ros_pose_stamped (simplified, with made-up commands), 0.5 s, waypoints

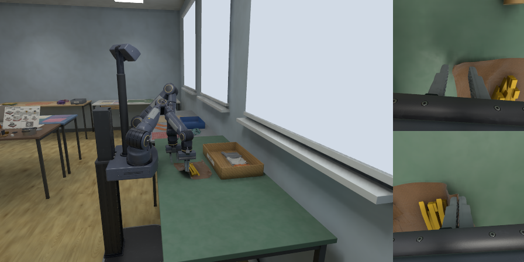R 356 -177 66, 0 0 -100, -100 -1 0, 2. L 299 69 35, 5 1 -100, 100 1 5, 32. Base. Camera 144 -1588 688, 19 95 -25, 98 -19 0
right_pose: {position: {x: 0.3562, y: -0.1767, z: 0.0663}, orientation: {x: 0.710, y: -0.704, z: 0.001, w: 0.002}}
right_gripper: {position: 0.0019}
left_pose: {position: {x: 0.2993, y: 0.0688, z: 0.0350}, orientation: {x: 0.704, y: 0.710, z: 0.022, w: 0.016}}
left_gripper: {position: 0.0320}
base: {forward: 0.0000, left: 0.0000, turn_left: 0.000}

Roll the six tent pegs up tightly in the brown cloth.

right_pose: {position: {x: 0.3561, y: -0.1765, z: 0.0664}, orientation: {x: 0.710, y: -0.704, z: 0.001, w: 0.002}}
right_gripper: {position: 0.0000}
left_pose: {position: {x: 0.2974, y: 0.0673, z: 0.0217}, orientation: {x: 0.703, y: 0.710, z: 0.022, w: 0.017}}
left_gripper: {position: 0.0290}
base: {forward: 0.0000, left: 0.0001, turn_left: 0.000}
